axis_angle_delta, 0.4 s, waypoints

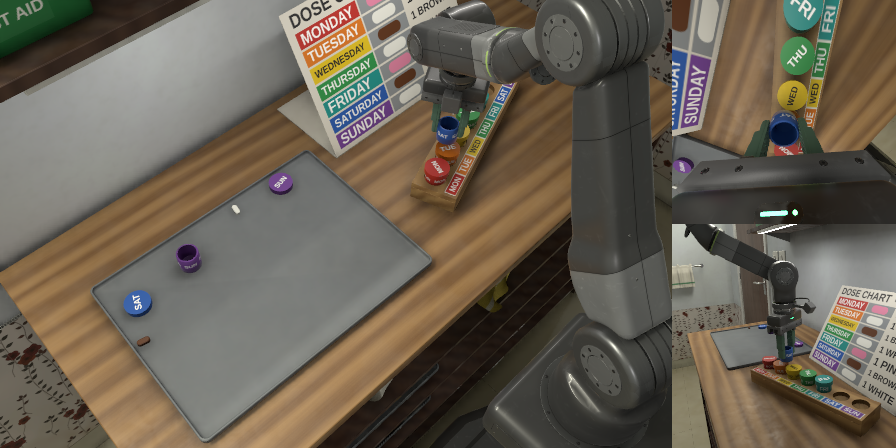R 555 -197 949, 0 1 -100, -87 -50 -1, 38. Base. Camera 45 540 1856, 44 -39 -81, -68 -74 -2

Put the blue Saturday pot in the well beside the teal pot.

position: 4.4 -14.5 0.0; rotation: -0.06 0.03 -1.00 7.8; gripper: 2.8
base: 0.0 0.0 0.0
